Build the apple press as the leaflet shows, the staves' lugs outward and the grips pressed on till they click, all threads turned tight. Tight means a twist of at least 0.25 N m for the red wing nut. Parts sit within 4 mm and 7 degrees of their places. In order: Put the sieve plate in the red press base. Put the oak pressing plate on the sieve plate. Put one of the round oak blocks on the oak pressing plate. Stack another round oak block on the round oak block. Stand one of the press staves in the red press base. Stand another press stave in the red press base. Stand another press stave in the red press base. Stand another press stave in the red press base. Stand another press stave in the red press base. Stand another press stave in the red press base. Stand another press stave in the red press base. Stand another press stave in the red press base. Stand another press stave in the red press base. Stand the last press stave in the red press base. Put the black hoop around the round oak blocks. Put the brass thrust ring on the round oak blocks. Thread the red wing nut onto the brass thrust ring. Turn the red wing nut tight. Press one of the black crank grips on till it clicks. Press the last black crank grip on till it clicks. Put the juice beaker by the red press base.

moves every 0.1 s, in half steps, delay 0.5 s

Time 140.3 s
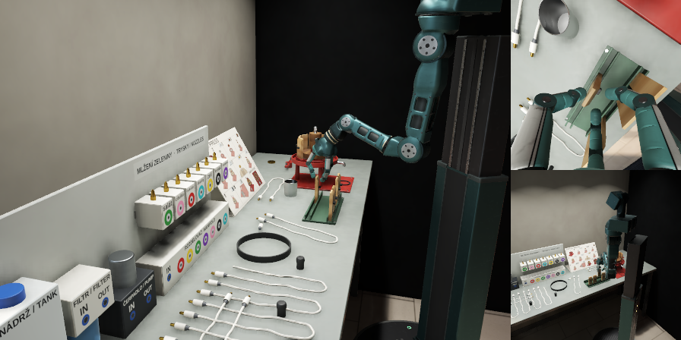C517 R563631657487599504594514469035t500474653i522513653m478513653e635588605

Rt500502500i498499500m502499500
Rt500505499i494497498m506497498
Rt500512495i487492493m513492493
Rt500519490i478487485m522487485
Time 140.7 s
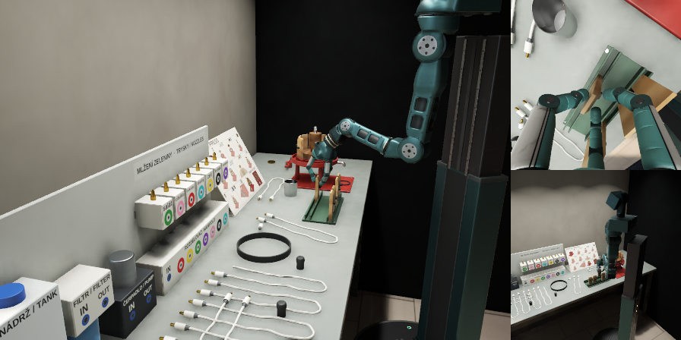C517 R563633657487599504594514469025t500480653i518510653m482510653e635588605

Rt500520489i479488485m521488485
R498496500t500522488i481489486m519489486
R498488500i483490489m516491489
R498478500i484491489
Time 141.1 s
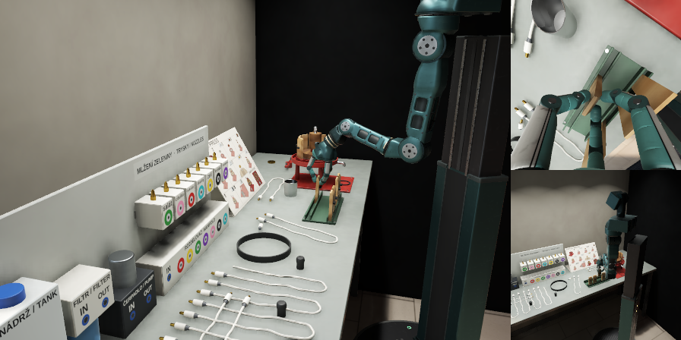C517 R563633657487599504594514469017t500482652i514508651m486508651e635588605

R500468500
R500464500
R498464500
R500476500
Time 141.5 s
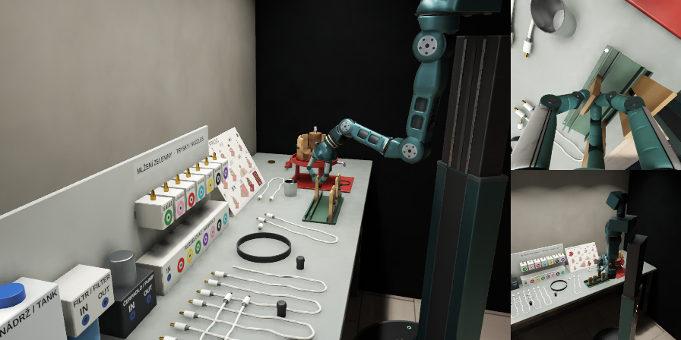C517 R563632657487599504594514469007t500481653i507504648m493504647e635588605

R500488500
hold
hold
hold
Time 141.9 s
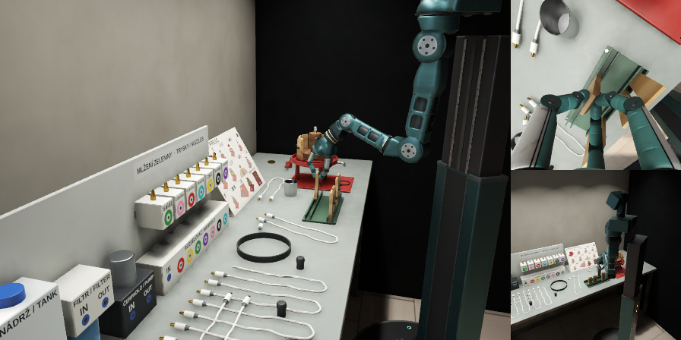C517 R563626657487599504594514469007t500481653i507504648m493504648e634588606

R517482527498506498500
R537460556496510496500
R552440584496510496500
R561434595494508494500
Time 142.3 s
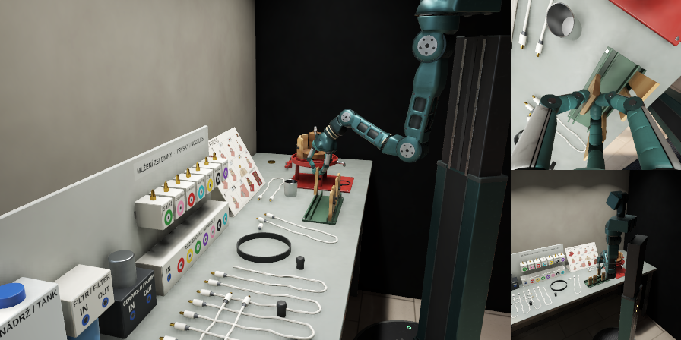C517 R563624657487599504594514469007t500481653i507504648m493504648e634588606

R565432603494502494500
R565434605494498494500
R563436609496494494500
R561442611498492494500
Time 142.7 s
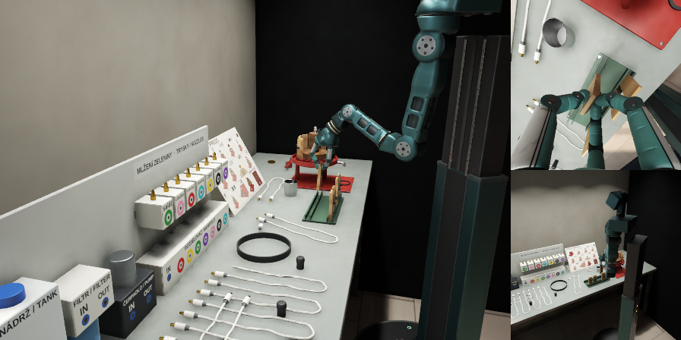C517 R569617666488599503593512464007t500481653i507504648m493504648e631587611

R558454613502492496500
R552468614504494498500
R541486604506496500500
R530502589506496502500
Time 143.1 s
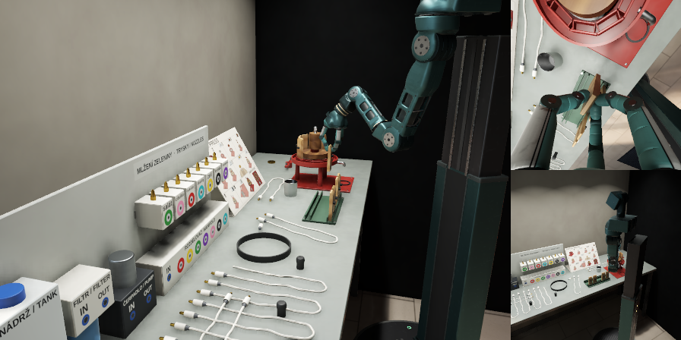C517 R583603688492600499593507464007t500481653i507504648m493504648e627581631

R517514553506498502500
R505518520
R498516500
R498510496
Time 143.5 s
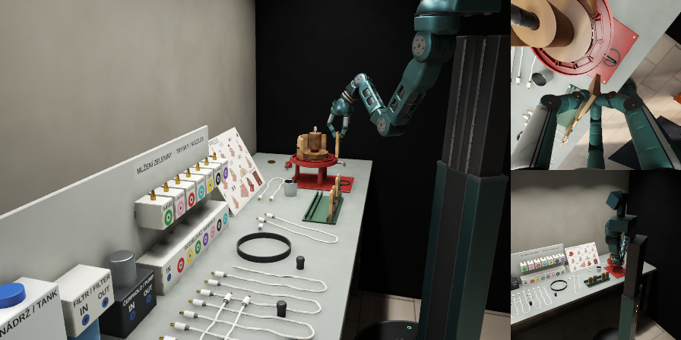C517 R593596711494600500595506469007t500481653i507504648m493504648e628572649

hold
R500502500
hold
hold
